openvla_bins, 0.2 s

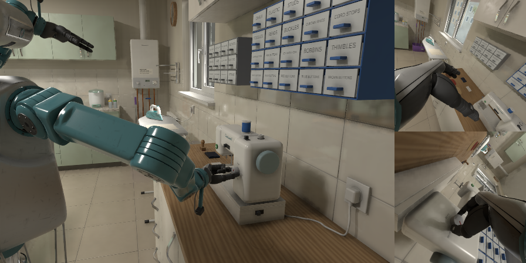R 123 139 925, 97 -5 23, -24 -23 94, 15, tips 15 26 124, 15 68 125, 7 44 66. L -420 -321 998, 88 47 4, -2 13 -99, 96, tips 15 12 123, 21 -106 124, 4 -106 125. Camera 503, 0 -98 -21

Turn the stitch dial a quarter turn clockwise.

128 128 128 202 124 146 0 128 128 128 128 128 128 128 128 127 128 128 128 128 128 128 255 128 128 128 128 128 128 128 128 128
